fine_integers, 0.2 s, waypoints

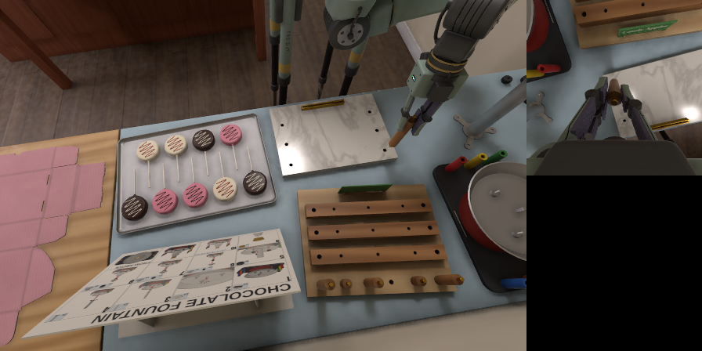R 559 69 164, 21 -6 -98, -26 -97 0, 21. Base. Camera 864 -314 694, -40 3 -92, 15 99 -4
55945,6893,16411,30692,-4040,3373,2058,0,0,0

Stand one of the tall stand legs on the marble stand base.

55600,7026,14846,30664,-4066,3183,41,-15,11,5
